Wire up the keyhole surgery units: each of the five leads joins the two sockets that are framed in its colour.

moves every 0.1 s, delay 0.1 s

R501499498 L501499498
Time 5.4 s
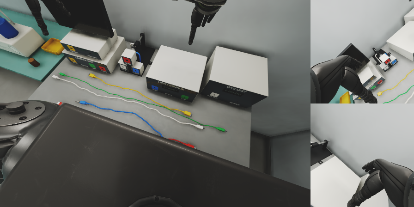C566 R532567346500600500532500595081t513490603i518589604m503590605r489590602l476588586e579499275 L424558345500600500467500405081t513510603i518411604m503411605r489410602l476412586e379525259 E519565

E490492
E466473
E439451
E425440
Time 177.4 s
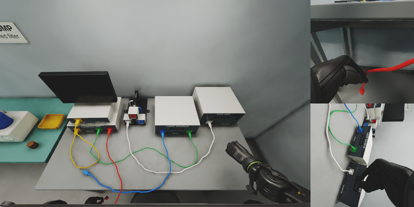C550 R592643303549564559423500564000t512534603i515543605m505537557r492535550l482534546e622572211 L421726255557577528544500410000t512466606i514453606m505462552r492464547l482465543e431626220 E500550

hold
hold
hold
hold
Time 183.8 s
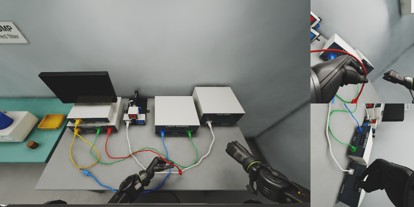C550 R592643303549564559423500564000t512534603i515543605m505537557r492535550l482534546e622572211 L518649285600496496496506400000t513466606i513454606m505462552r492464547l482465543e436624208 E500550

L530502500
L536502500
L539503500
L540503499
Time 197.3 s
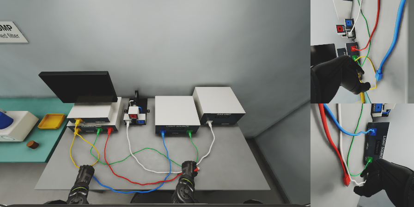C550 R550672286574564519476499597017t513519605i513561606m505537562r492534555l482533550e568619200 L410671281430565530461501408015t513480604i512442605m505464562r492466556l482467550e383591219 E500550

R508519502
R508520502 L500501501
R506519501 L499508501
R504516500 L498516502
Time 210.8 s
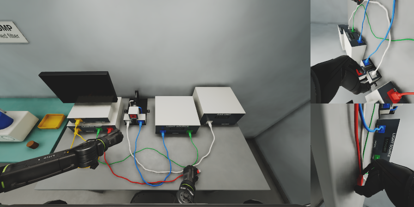C550 R553683283575564517478500597020t513520604i512569605m505537558r492534552l482533547e568619201 L445648319468567567406488467018t513482604i513439605m506463562r492466556l482468550e380586250 E500550

Ri501494500m500499503r500500502l500500501 L440491471505478495500
Ri501493500r499500503l500500503 L442491472505480495500
Ri501492500m500500501 L446491473505483496500
R501500500i500496500 L452492476504486497500
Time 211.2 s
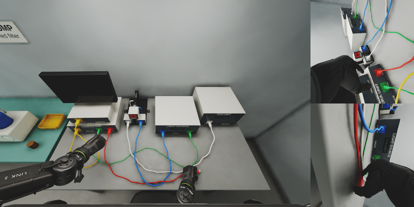C550 R553683283575564517477500597017t513519604i513561605m505536562r492533555l482533549e568619201 L425645309457566562416496445018t513482604i513439605m506463562r492466556l482468550e373572240 E500550

Rt500501500 L458493479503489498500
Rt500503500i500496500 L465495483
L473495486501496500500
Rt500504500i500496500 L483497491
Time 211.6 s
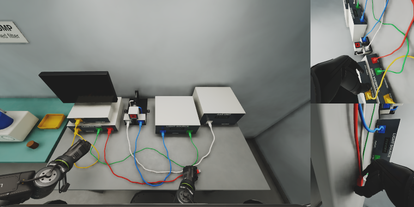C550 R553683283575564517477500597014t513520604i513557605m505537562r491533556l482533550e568619201 L411643303452565559423500436018t513482604i513439605m506463562r492466556l482468550e371558239 E500550

Ri500496500 L492498495
Rt500503500i500496500
Rt500503500i500495500
Rt499503500i500495500
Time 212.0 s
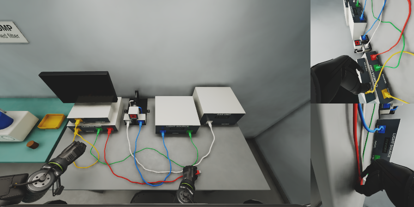C550 R553683283575564517477500597008t513524604i513553605m505537562r491533556l482533550e568619201 L408642301451565558424500435018t513482604i513439605m506463562r492466556l482468550e371554239 E500550

Rt500503500i500496499
Rt501512497i502488496m500500498r500501498l501500499
Rt502520493i503481492m500500497r500500497l501500498
Rt503522492i504480491
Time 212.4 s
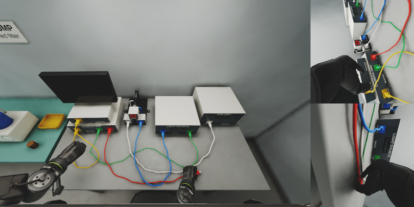C550 R553683283575564517477500597006t513525605i513551605m505537561r491534555l482533549e568619201 L408642301451564558424500435018t513482604i513439605m506463562r492466556l482468550e371554239 E500550

Rt502523491i504478490m500500497r500500498l501500498
Rr500500498l501500498
Rm500500497r500500498
Rr500500498l500500498
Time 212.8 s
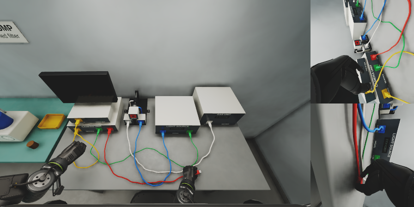C550 R553683283575564517478500597005t512526604i514550605m506537558r491534552l483533547e568619201 L408642301451564558424500435018t513482604i513439605m506463562r492466556l482468550e371554239 E500550

hold
Rt504522492m500500498r500500498l500500498
hold
hold
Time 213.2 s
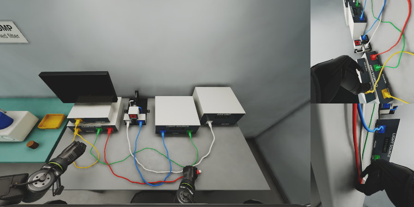C550 R553683283575564517478500597005t512526604i514550605m506537556r492533550l482533545e568619201 L408642301451564558424500435018t513482604i513439605m506463562r492466556l482468550e371554239 E500550

R499492500m500500498r500501498l500501499
R498482501
R495467502500499500500e506495493
R494454504500497500500
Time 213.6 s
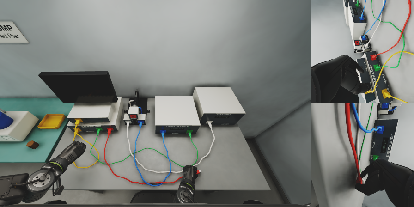C550 R552680284575564517477500597005t512526604i515550605m506537554r492534548l482534543e568619200 L408642301451564558424500435018t513482604i513439605m506463562r492466556l482468550e371554239 E500550

R491443504500492500500
R488436506500487500500 L502500500
R479437511501483500500
R469444517501480500500t505522491m500501499r500501499l500501499
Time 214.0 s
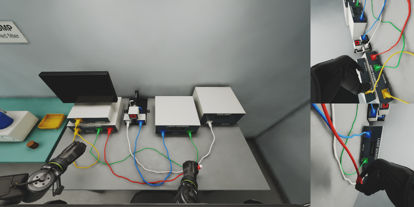C550 R549662285572565524469500595005t512526604i515550605m506537553r492534548l482534543e572616197 L408642301451564558424500435018t513482604i513439605m506463562r492466556l482468550e371554239 E500550

R458459523501477500500 L501499500
R450474528500475500500
R447487530500475500500
R446495530500474500500e493519539
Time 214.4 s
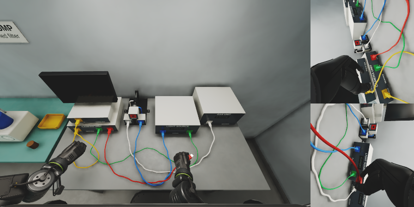C550 R535649293564565541446500584005t514526604i515551605m506538552r492535547l482535542e572618201 L408642301451564558424500435018t513482604i513439605m506463562r492466556l482468550e371554239 E500550

R447499530501474500500
R448500529501474500500
R449500529500474501500
R449500529500474501500
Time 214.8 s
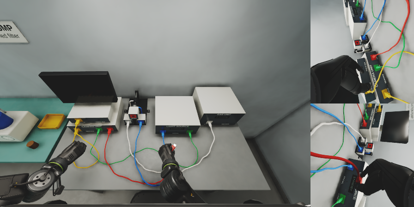C550 R517648303551564558425500566005t514526604i515551605m506538552r492535547l482535542e569624213 L408642301451564558424500435018t513482604i513439605m506463562r492466556l482468550e371554239 E500550

R448500529500474501500
R448500530500474501500
R446500531500474501500
R444500532500474501500
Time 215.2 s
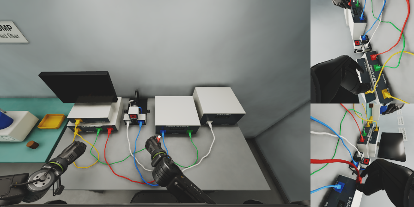C550 R499648313533564570409500542005t514526604i515551605m506538552r492535547l482535542e566628228 L408642301451564558424500435018t513482604i513439605m506463562r492466556l482468550e371554239 E500550

R443501534500475501500
R441503535500476501500
R444505534499478501500
R448507533499482501500
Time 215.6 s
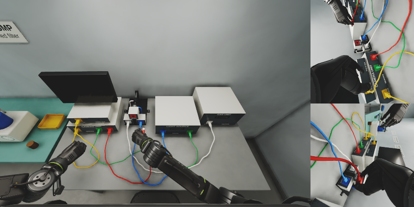C550 R479649324513564576401500516005t514526604i515551605m506538552r492535547l482535542e561628248 L408642301451564558424500435018t513482604i513439605m506463562r492466556l482468550e371554238 E500550

R460511532499487501500
R472514531500491501500
R485516527
R493515522
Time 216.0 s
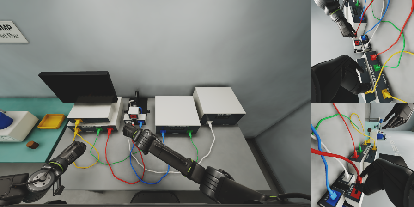C550 R466652334501564577400500502005t514526604i515551605m506538552r492535547l482535542e554625263 L408642301451565558424500435018t513482604i513439605m506463562r492466556l482468550e371554238 E500550

R499511514500499500500
hold
R501501502
hold
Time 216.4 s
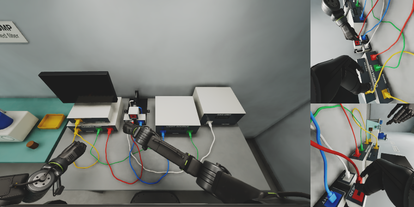C550 R465656339500564577400500500005t514526604i515551605m506538552r492535547l482535542e551623267 L408642301451565558424500435018t513482604i513439605m506463562r492466556l482468550e371554238 E500550

hold
R502500506499498500500
R502500513498496500500
R503500517498495500500
R503500517498496501500
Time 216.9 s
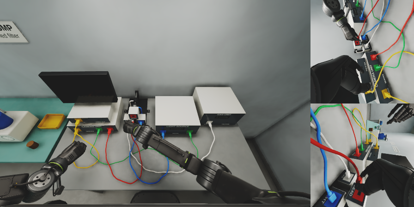C550 R465656341499565576400500499005t514526604i515551605m506538552r492535547l482535542e552622270 L408642301451564558424500435018t513482604i513439605m506463562r492466556l482468550e371554238 E500550

R502500513499497501500
R502499510
R501499508
R501499507
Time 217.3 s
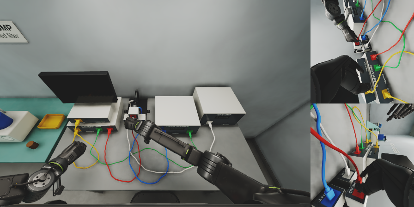C550 R465656345496566575400499495005t514526604i515551605m506538552r492535547l482535542e553619275 L408642301451565558424500435018t513482604i513439605m506463562r492466556l482468550e371554238 E500550

R501499506
R501499505
R501499504
R501499504
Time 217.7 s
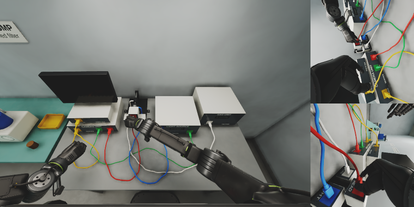C550 R465656348495566575400499494005t515526604i515551605m506538552r492535547l482535542e552618277 L408642301451564558424500435018t513482604i513439605m506463562r492466556l482468550e371554238 E500550

hold
hold
R502500503
hold
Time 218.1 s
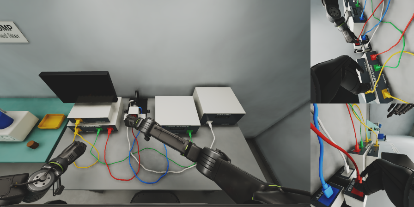C550 R465656349495566575400499494005t516526604i515551605m506538552r492535547l482535542e552617279 L408642301451564558424500435018t513482604i513439605m506463562r492466556l482468550e371554239 E500550

R502500502
hold
R502500504t502529486i504471484r500501500
R503500507t502531485i505469483
R504499509
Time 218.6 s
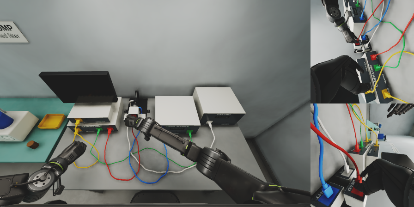C550 R465656349495566575400499494005t516526604i515551605m506538552r492535547l482535542e552617279 L408642301451564558424500435018t513482604i513439605m506463562r492466556l482468550e371554239 E500550

R505499510
R505499512
R505499513
R505499513
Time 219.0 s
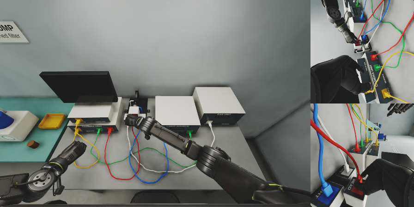C550 R465656351495566575400499494004t517527604i513551605m506538552r492536547l482535542e552616281 L408642301451564559424500435018t513482604i513439605m506463562r492466556l482468550e371554240 E500550

R505499514t499530485i507468481
R505500514
R505501514
R504501514
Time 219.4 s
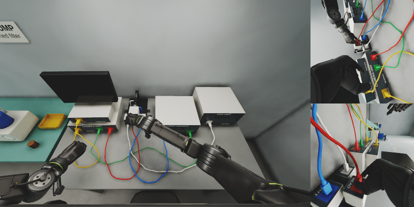C550 R466656352495566575400499494004t520529603i513552606m506538552r492536547l482535542e552615283 L408642301451564559424500435018t513482604i513439605m506463562r492466556l482468550e371554240 E500550

R504501514
R503501513
hold
hold
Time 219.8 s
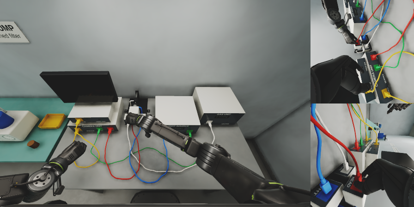C550 R466656354495566575400499494003t521529603i513552605m506538552r492536547l482535542e552615283 L409642301451564559424500435018t513482604i513439605m506463562r492466556l482468550e372554240 E500550

hold
R503501506t496527487i506469483
R503500502t496526488i506470484
R502500500t496525489i506471485
R502500498t497519493i504477491
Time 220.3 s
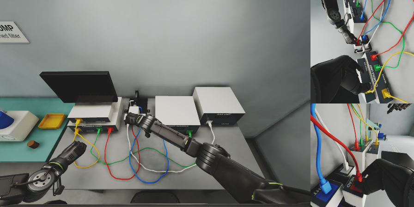C550 R465656353495566575400499494004t520528603i513552605m506538552r492536547l482535542e552615283 L408642301451564559424500435018t513482604i513439605m506463562r492466556l482468550e371554240 E500550

Rt499507498i501492498
R502499501t501500500i501500500
R501499500t501499500i500501500
R501500498t500498500i500501500
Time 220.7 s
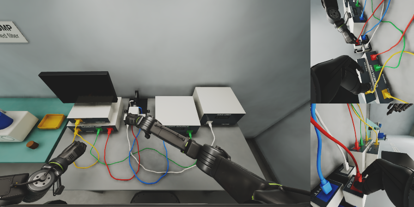C550 R465656351495566575400499494006t520528604i513554606m506538552r492536547l482535542e552616280 L408642301451565558424500435018t513482604i513439605m506463562r492466556l482468550e371554238 E500550

R500501490501502500500t500498499i500501499
R500502483501504500500t499495500i500504499m500500501r500499501l500500501
R500502478502505500500t496495500i500504499m500499505r500498503l501498502
R501502479502505500500t494496501i500503500r500499505l500499503
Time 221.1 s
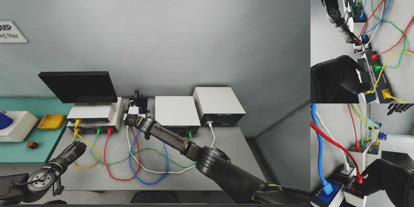C550 R465656349497565576400500496010t520524603i513556605m506538553r492536547l481535543e551617277 L408643301451565558424500435018t513482604i513439605m506463562r492466556l482468550e371554238 E500550

R501501485m500500505l500499505
Rt496499501m500500505r500500502l500499504
R501500497m500500504r500500502l501499503
Rm500500503l501499502
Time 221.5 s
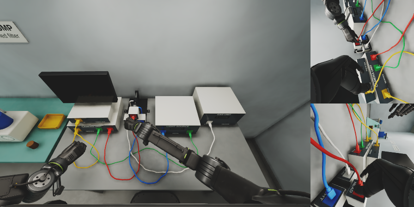C550 R465657345500564577400500500015t514520604i513559605m506537559r492534552l482533548e551621272 L408642301451564558424500435018t513482604i513439605m506463562r492466556l482468550e371554239 E500550

Rr500500502
Rl500500501
Rr500500502
hold
R502499499
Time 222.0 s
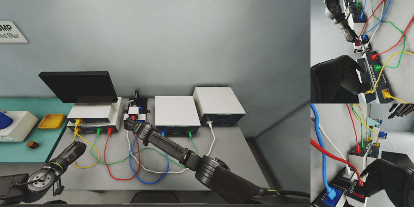C550 R465657344500564577400500500015t513520605i513559605m506537562r492534555l482533550e551621272 L408642301451564558424500435018t513482604i513439605m506463562r492466556l482468550e371554238 E500550

hold
hold
R501499498
hold
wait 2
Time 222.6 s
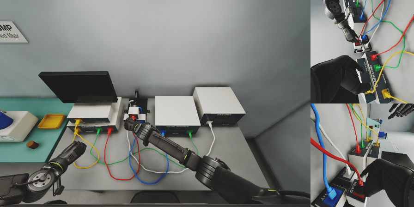C550 R465657344500564577400500500015t513520605i513559605m506537562r492534555l482533550e551621271 L408642301451565558424500435018t513482604i513439605m506463562r492466556l482468550e371554238 E500550

R501499500
R501498500t500503500i500498500
Rt500505500i500496500
Rt500505500i500496500
Rt500505500i500495500
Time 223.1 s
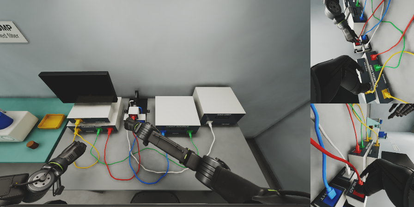C550 R465656344500564577400500500010t513524605i513557605m506537562r492534555l482533550e551621271 L408642301451565558424500435018t513482604i513439605m506463562r492466556l482468550e371554238 E500550

Rt499505500i500495500
Rt499505500i500495500
Rt499505500i500495500
Rt500505500i500495500
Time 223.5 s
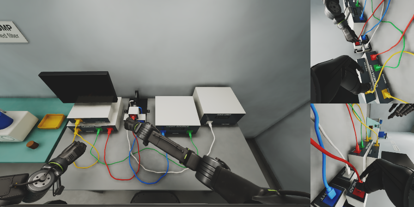C550 R465656344500564577400500500002t512529605i513551605m506537562r492534555l482533550e551621272 L408642301451565558424500435018t513482604i513439605m506463562r492466556l482468550e371554238 E500550

Rt500505500i500495500
Rt501505498i501495498
Rt502515494i503485494m500500498r500500498l500501498
Rt503524488i505477488m500500497l501500498
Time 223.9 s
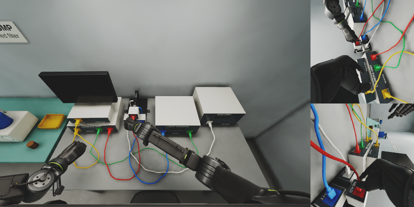C550 R465656344500564577400500500000t512532605i513549606m506537562r492534555l482533550e551621272 L408642301451564558424500435018t513482604i513439605m506463562r492466556l482468550e371554238 E500550

Rt503527487i505473486r500500498l501500498
Rm500500497r500500498l501500498
Rt504526487r500500498
Rm500500497r500500498l500500498
Rr500500498l500500498
hold
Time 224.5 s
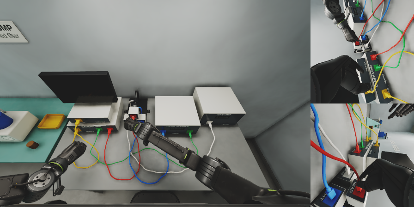C550 R465656344500564577400500500000t512533604i514549606m506537557r492534551l483533546e551621272 L408642301451565558424500435018t513482604i513439605m506463562r492466556l482468550e371554238 E500550

Rm500500498r499500498l500500498
R502499500
R502499501m500500498r500501498l500501499
R503499502
R503498504
R503498505
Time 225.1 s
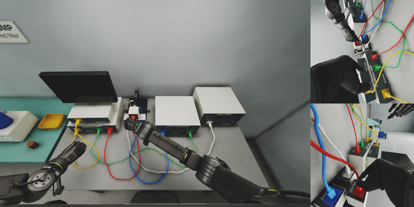C550 R466656345500564577400500500000t513534604i514549606m506537554r492535548l482534544e551621272 L408642301451564558424500435018t513482604i513439605m506463562r492466556l482468550e371554239 E500550

R503499507m500501499r499501499l500501499
hold
hold
hold
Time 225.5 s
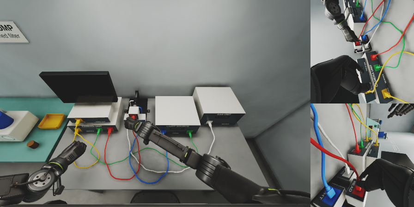C550 R466656346499564577400499500000t514534604i514549606m506538553r491536547l482535543e551620274 L408642301451564559424500435018t513482604i513439605m506463562r492466556l482468550e371554239 E500550

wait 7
R503500506t502527486i505471484
R503499507
R503499509t503528485i506470483
R503499510i505470483
R503500512
